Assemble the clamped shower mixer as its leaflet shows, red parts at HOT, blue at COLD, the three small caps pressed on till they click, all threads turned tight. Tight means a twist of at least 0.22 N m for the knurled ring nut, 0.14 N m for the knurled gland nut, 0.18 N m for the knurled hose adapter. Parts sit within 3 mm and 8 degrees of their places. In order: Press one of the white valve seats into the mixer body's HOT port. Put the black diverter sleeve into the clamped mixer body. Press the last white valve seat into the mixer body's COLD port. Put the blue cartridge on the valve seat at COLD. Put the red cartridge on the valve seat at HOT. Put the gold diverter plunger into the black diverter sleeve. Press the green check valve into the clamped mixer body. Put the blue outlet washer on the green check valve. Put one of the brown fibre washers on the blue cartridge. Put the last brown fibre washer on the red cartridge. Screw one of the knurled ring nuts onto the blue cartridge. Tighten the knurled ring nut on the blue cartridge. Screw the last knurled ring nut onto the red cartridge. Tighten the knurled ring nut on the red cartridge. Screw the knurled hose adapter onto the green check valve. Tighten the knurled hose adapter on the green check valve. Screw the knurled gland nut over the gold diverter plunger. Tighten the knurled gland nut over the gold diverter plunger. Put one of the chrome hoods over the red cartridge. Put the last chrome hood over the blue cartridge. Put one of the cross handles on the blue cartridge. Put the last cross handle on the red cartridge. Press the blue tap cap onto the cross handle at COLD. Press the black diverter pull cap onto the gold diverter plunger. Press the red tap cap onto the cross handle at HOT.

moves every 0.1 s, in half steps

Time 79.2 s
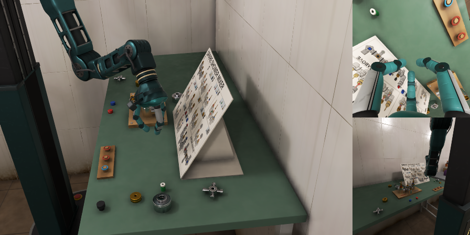C530 R478646479500600500454500589026t500478652i519511653m481511652e420611534

R522528382499506498500
R522528382499506498500
R521530385
R520530393497502500500
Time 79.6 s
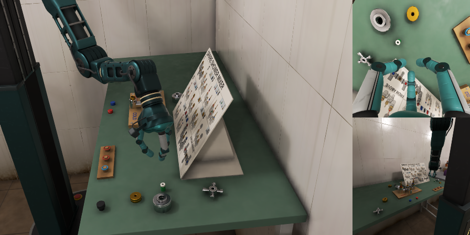C530 R483652454500600501457499590026t500478652i519511653m481511652e429602519

R517528410
R513530442
R506532471
R503522490
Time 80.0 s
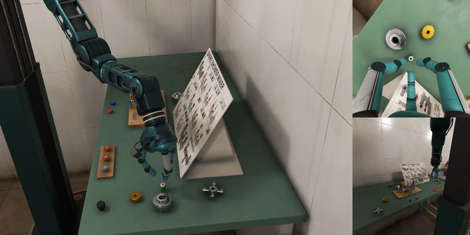C530 R484658442500600500457500590026t500478652i519511653m481511652e434592508

hold
hold
hold
hold
hold
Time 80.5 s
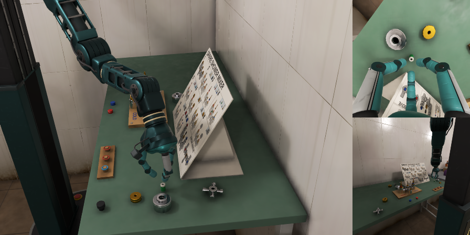C530 R485658442500600499457501590026t500478652i519511653m481511652e434592508

R503502500
hold
hold
hold
R500512500
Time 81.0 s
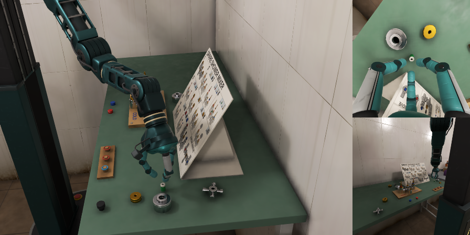C530 R485658442500600500457501590026t500478652i519511653m481511652e434591508

R498528501500502500500
R498536501
R500536500
R500530500
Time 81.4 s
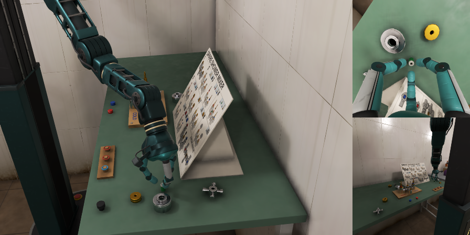C530 R485665443500600500458500591026t500478652i519511653m481511652e435589506

R500520500500500500500
R498510501
hold
hold
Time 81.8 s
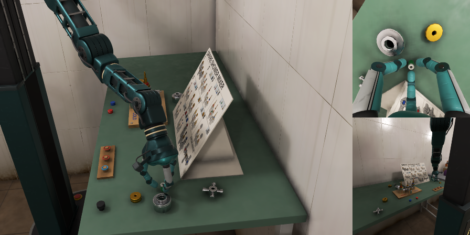C530 R485668443500600500458500591026t500478652i519511653m481511652e436588506

hold
Rt500504500i495497500m504498500
hold
Rm504498500
Rt500504501i495497500m504498500
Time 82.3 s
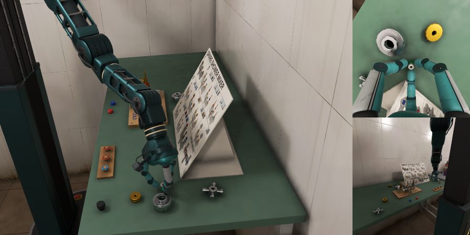C530 R485668443500600500458500591018t500482652i514508653m485509652e436588506

Rt500504501i495497500m504498500
Rt500504500i495497500m504498500
Rt500506500i495497500m504497500
Rt500502499i497498498m502499499
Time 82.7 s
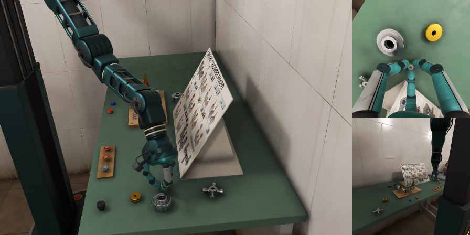C530 R485668443500600500458500591011t500486653i511506654m487507653e436588506

Rt500505497i493496495m506496496
Rt500508495i489494493m511494493
R500492500t500509495i489494493m512493493
R500476503t500508496
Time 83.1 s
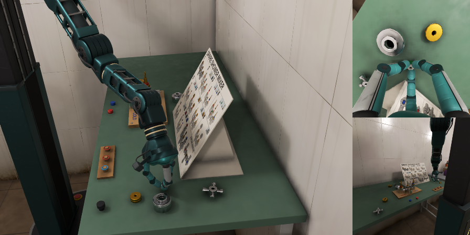C530 R485668443500600500458500591008t500487652i509505652m488507652e436588506

R495466521500502500500
R486464546500504500500
R479468574501508502500
R473470597501510502500
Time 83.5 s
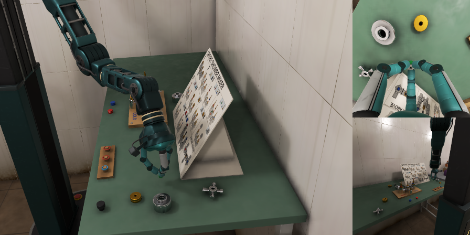C530 R482660451500600500461501592008t500487652i509505652m488507652e430600516

R471474611501510502500
R468474618503508500500
R467474619503508500500
R465474620501508502500
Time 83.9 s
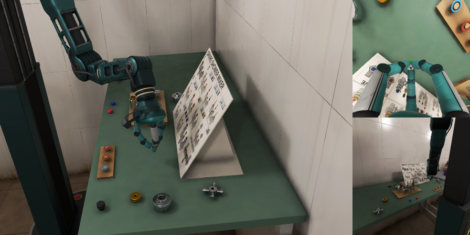C530 R476654476501600499467501594008t500487652i509505652m488507652e419611533

R467474619
R468472621
R468472621
R467474619i490495495
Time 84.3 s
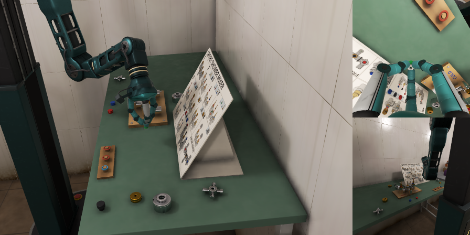C530 R468648502501600499469501595008t500487652i509505652m488507652e409616547

R467474619503496500500
R468474621503490500500
R466474622502488503500t500507497i489495494m512493493
R467476619502484503500i489495494
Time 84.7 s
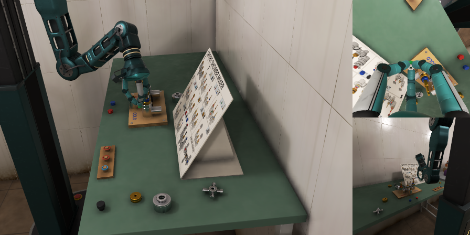C530 R461642528501600499463501593008t500487652i509505652m488507652e398618554

R468490618503480500500i489495494
R469514615503476500500i489496494
R472530608501474502500i489496494
R473538597502474503500i489496494
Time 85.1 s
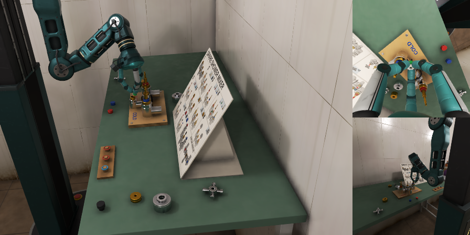C530 R454643552501600499448501586008t500487652i509505652m488507652e389618554

R477536582504476502500i489496494
R484528560503482500500i489496494
R491518539503488500500i489496494
R496508518i489496494
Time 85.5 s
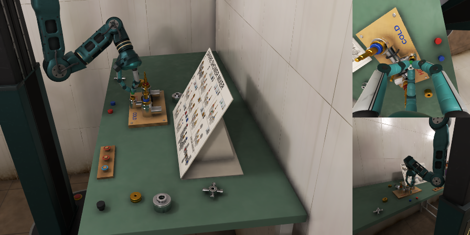C530 R451649565500600500437500578008t500487652i509505652m488507652e386618551

Ri489496494
Ri489496494
Ri489496494
R500502500i489496494
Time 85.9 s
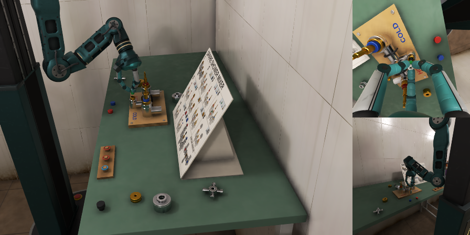C530 R450649566500600500437500577008t500487652i509505652m488507652e386618551

R496506498500500497500i489496494
R496510498501500494500i489496494
R499512498i489496494
R499514498i489496494
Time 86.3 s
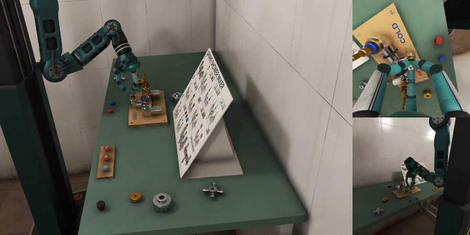C530 R450651566502600501436501577008t500487652i509505652m488507652e384617549

R500516500i489497494
R500516500i489497495
R500516500i489497495
R500514500i489497495
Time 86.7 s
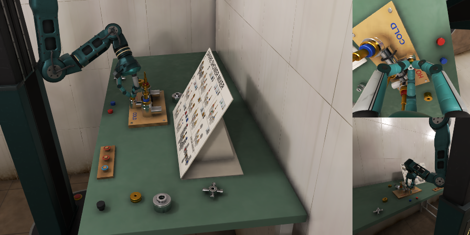C530 R450655566502600501437501577008t500487652i509505652m488507652e382617549

Ri489497494
Ri489496494
Ri489497494
Ri489497495
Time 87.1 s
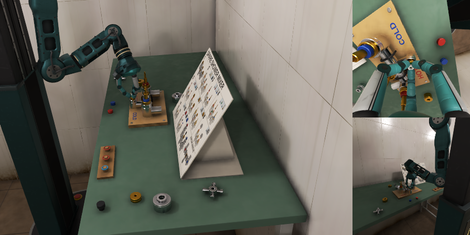C530 R450655566502600501437501577008t500487652i509505652m488507652e382617549

Rt500504498i494498497m507496496
Rt500501500i499500500m501500500
Rt500499500i501500500m499500500
Rt500498500i501501500m499501500
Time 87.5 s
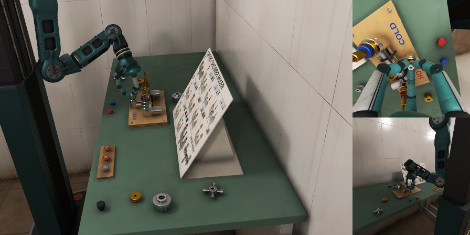C530 R450655566502600501437501577010t500486653i510506653m487508653e382617549

Rt500498499i502501499m498501499
Rt500497500i502501500
Rt500496500i505503500m496502500
Rm498501500
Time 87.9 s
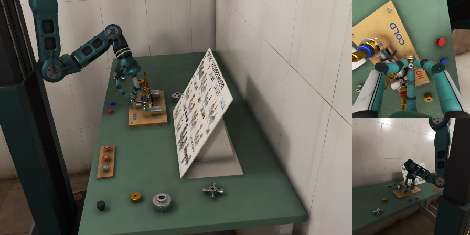C530 R450655566502600501437501577018t500482652i514508652m484509652e382617549

Ri504502500m498501501
hold
hold
hold
R506482501
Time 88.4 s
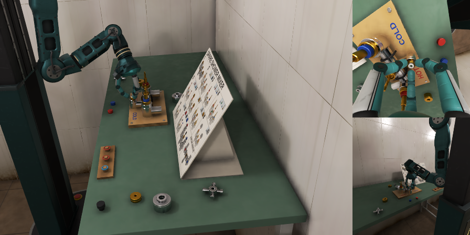C530 R450655566502600501437501577022t500481652i516509652m483510653e382617549

R514460502
R535442507
R557434511500500503500
R579442515
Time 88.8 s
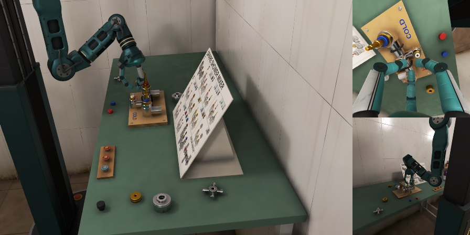C530 R457644567502600501437501577022t500481652i517510652m483510653e393618554

R593462517
R599480518500500503500
R594492519
R575498516498500501500
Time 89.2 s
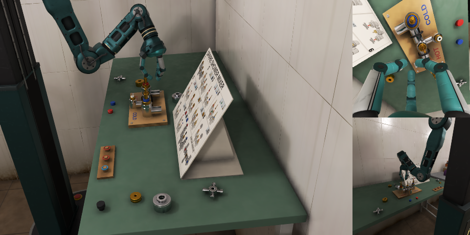C530 R477639571499600501436499577022t500481652i517510652m483510653e414615563

R551498510
R525498504
hold
hold
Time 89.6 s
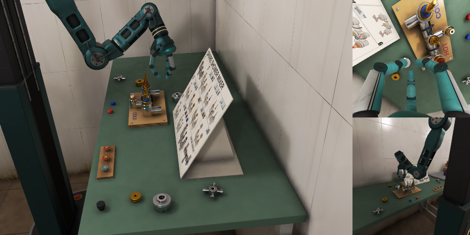C530 R484639572499600500437499577022t500481652i517510652m483510653e420613565

hold
hold
hold
Rt500496501i503502501m498501501
